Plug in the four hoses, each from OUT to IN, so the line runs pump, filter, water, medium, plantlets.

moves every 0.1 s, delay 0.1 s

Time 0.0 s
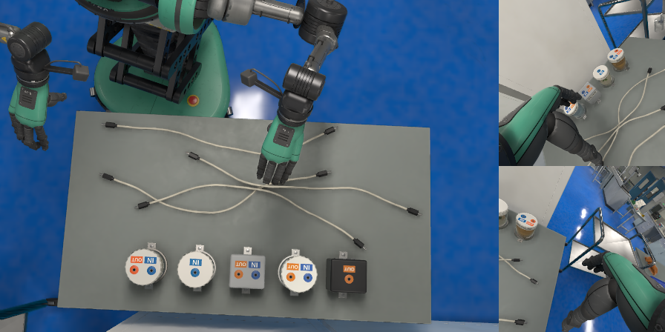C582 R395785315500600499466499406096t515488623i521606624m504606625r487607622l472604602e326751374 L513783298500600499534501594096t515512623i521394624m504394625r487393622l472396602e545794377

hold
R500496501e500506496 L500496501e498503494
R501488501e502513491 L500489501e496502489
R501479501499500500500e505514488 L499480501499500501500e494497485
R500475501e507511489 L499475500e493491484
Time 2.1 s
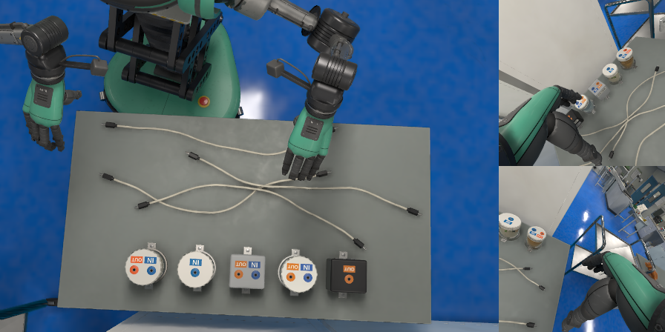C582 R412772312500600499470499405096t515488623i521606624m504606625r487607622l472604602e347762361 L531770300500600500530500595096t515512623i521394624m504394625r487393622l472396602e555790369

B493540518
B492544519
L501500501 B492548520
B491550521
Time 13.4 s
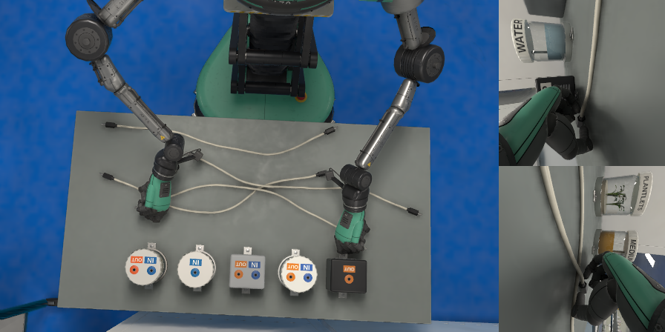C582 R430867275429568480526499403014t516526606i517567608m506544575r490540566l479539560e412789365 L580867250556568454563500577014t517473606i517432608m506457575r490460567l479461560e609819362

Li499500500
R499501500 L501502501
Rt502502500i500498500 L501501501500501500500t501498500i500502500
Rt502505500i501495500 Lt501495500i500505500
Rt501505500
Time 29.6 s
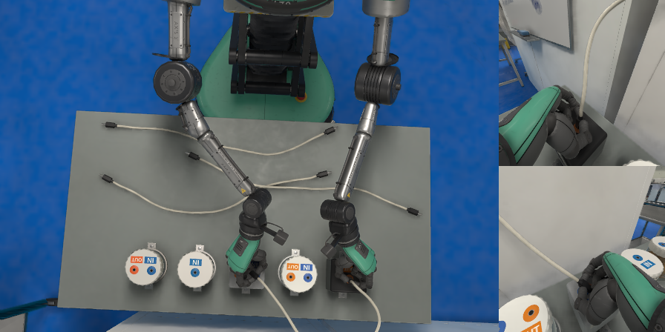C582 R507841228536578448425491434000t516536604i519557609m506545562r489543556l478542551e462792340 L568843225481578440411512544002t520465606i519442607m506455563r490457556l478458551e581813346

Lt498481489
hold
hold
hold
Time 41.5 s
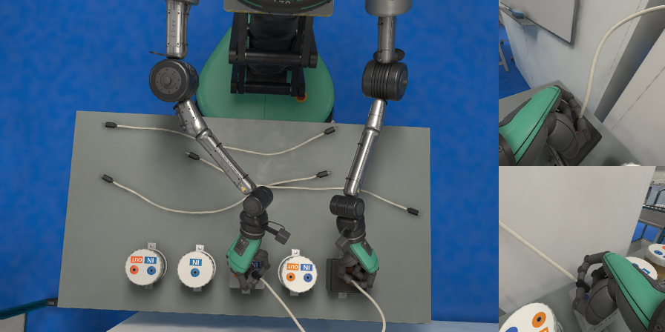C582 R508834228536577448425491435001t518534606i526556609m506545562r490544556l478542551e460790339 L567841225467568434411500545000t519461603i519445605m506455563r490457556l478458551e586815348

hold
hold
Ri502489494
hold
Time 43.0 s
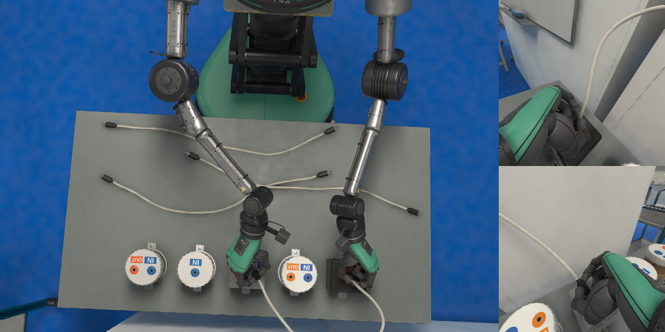C582 R508834228536577448425491435002t520534606i518557609m506545562r490544556l478542551e460790339 L567841225467568434411500545000t519461603i519445605m506455563r490457556l478458551e586815348

hold
Ri500487492
Ri495487491
hold
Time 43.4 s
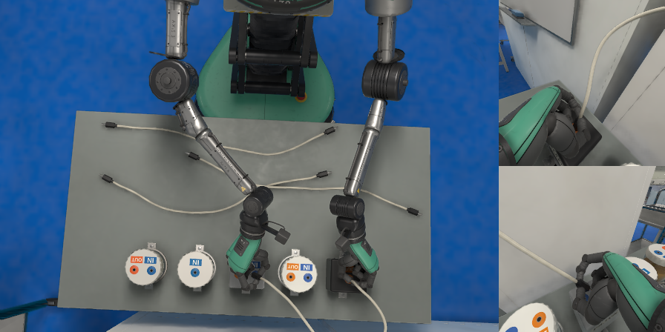C582 R508834228536577448425491435001t519534606i520557609m506545562r490544556l478542551e460790339 L567841225467568434411500545000t519461603i519445605m506455563r490457556l478458551e586815348

Ri503488493
hold
hold
hold
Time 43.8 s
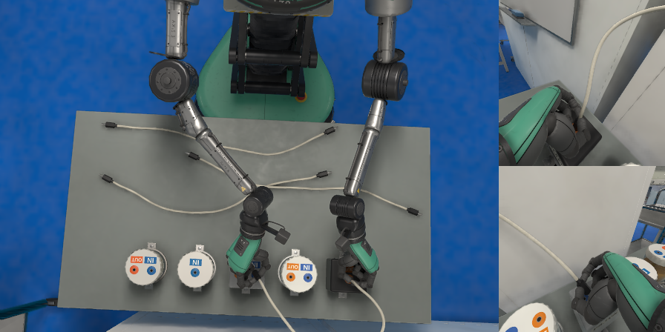C582 R508834228536577448425491435002t520534606i521557609m506545562r490544556l478542551e460790339 L567841225467568434411500545000t519461603i519445605m506455563r490457556l478458551e586815348

Ri500487492
hold
hold
hold
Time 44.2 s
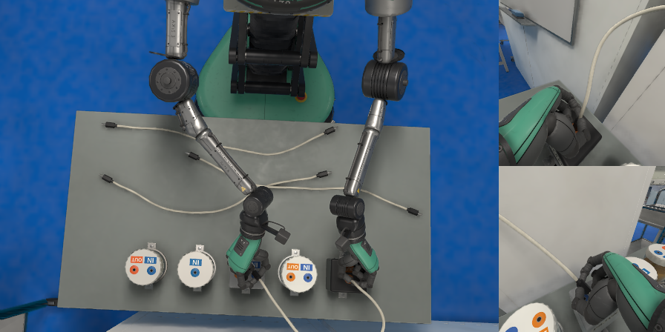C582 R508834228536577448425491435002t520534606i521557609m506545562r490544556l478542551e460790339 L567841225467568434411500545000t519461603i519445605m506455563r490457556l478458551e586815348

hold
hold
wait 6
Rt504512494
hold
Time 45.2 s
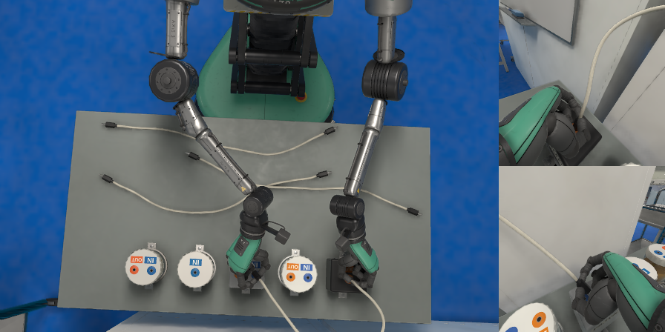C582 R508834228536577448425491435002t519534606i521557609m506545562r490544556l478542551e460790339 L567841225467568434411500545000t519461603i519445605m506455563r490457556l478458551e586815348

hold
hold
hold
hold
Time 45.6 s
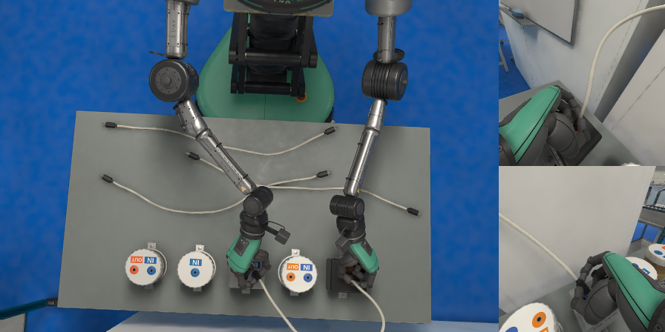C582 R508834228536577448425491435002t522534606i521557609m506545562r490544556l478542551e460790339 L567841225467568434411500545000t519461603i519445605m506455563r490457556l478458551e586815348

hold
L500507500501500500500t502482491i504517490
L500501500500500500500t500492497i501508496m500501504r500501502l501501502
L500500500t499505502i499495501m500500506r500502506l500501504
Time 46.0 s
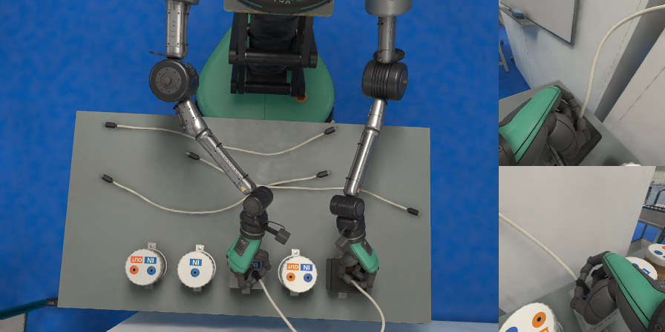C582 R508834228536577448425491434002t522534606i521557609m506545562r490544556l478542551e460790339 L567841225467568434411500545000t519461603i519445605m506455563r490457556l478458551e586815349

Lt499511504i498488502m500501510r500502508l501502507
L502501503t499512504i498487502r500501507l501502506
L504498508t499510503r500501504
L509495515t500503500i500498501r500500502l500500502
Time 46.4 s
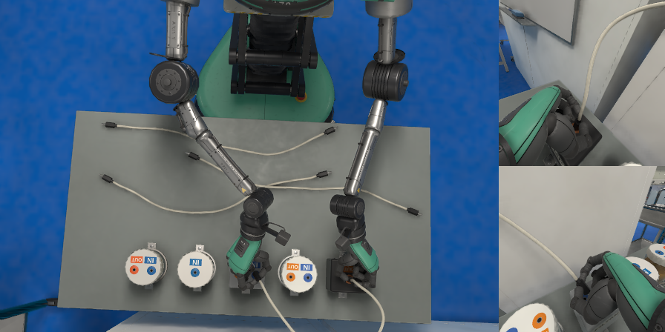C582 R508834228536577448425491434002t522534606i521557609m506545562r490544556l478542551e460790339 L568841226467568434411501545012t518472607i517433607m506457573r490459565l479461558e588817350

L511493520t500500499m500500501r500500501
L509494518i500501500
L505496512
L503498505
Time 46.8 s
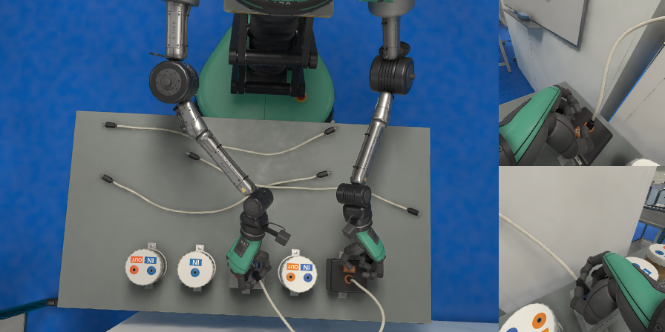C582 R508834228536577448425491434002t522534606i521557609m506545562r490544556l478542551e460790339 L571838233467568434411501545014t518474606i517432608m506457574r490460566l478461560e593821356

hold
hold
L500500501
hold
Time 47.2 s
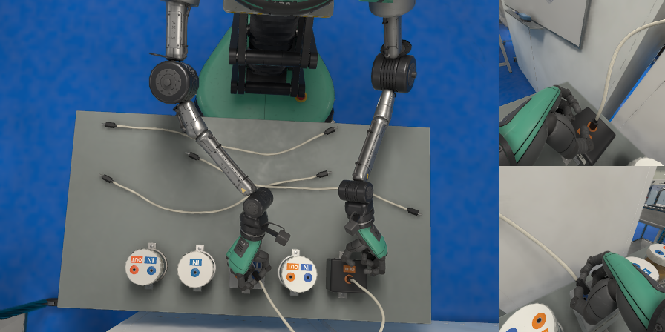C582 R508834228536577448425491434002t522534606i521557609m506545562r490544556l478542551e460790339 L572838233467568434411501545014t518474606i517433608m506457574r490460566l478461560e593821356

hold
Rt501512495i500487491
hold
hold
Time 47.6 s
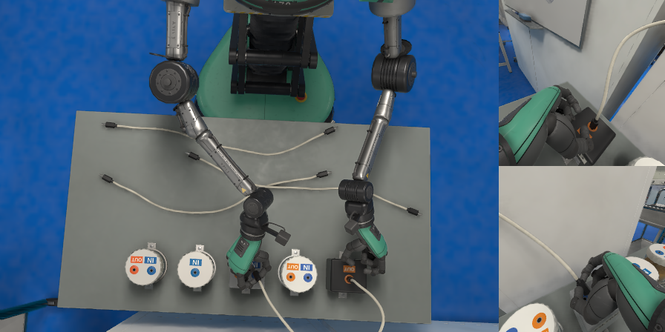C582 R508834228536577448425491434002t522534606i518556608m506545562r490544556l478542551e460790339 L572838234467568434411501545014t518474606i517433608m506457574r490460566l478461560e593821356

Ri502489494 L500500500
hold
hold
hold
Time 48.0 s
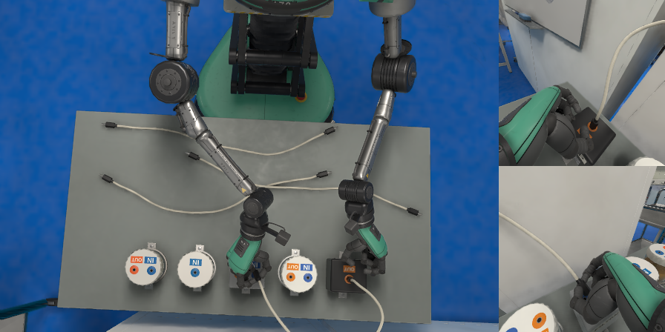C582 R508834228536577448425491434002t523534606i518557609m506545562r490544556l478542551e460790339 L572838234467568434411501545014t518474606i517433608m506457574r490460566l478461560e593821356

hold
hold
hold
Rt499512494
hold
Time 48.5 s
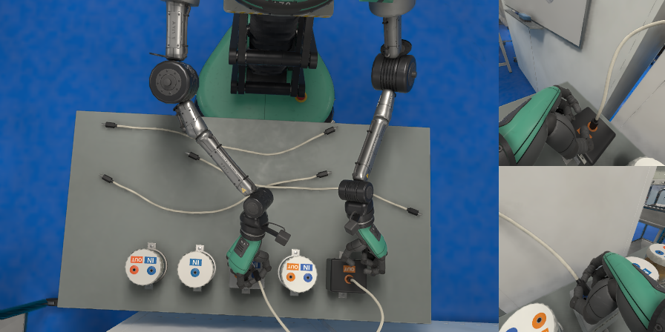C582 R508834228536577448425491434002t523534607i518557609m506545562r490544556l478542551e460790339 L572838234467568434411501545014t518474606i517433608m506457574r490460566l478461560e593821356

hold
hold
hold
hold
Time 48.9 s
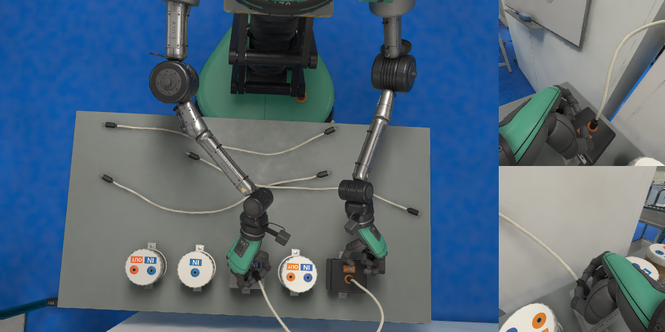C582 R508834228536577448425491434002t521534606i518557609m506545562r490544556l478542551e460790339 L572838234467568434411501545014t518474606i517433608m506457574r490460566l478461560e593821356

hold
hold
Rt500512495i503488493
hold
Ri501487491
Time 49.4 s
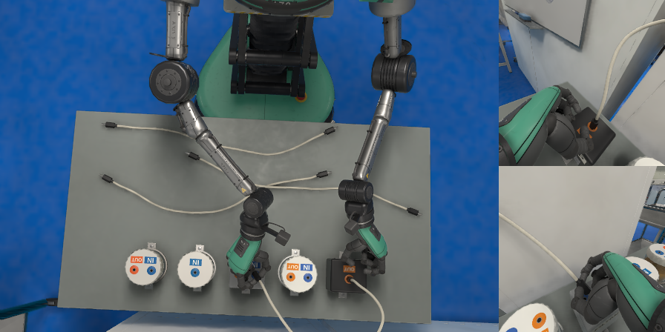C582 R508834228536577448425491434001t519534607i525556609m506545562r490544556l478542551e460790339 L572838234467568434411501545014t518474606i517433608m506457574r490460566l478461560e593821356

Rt502512494i497487491
hold
Ri503489494
hold
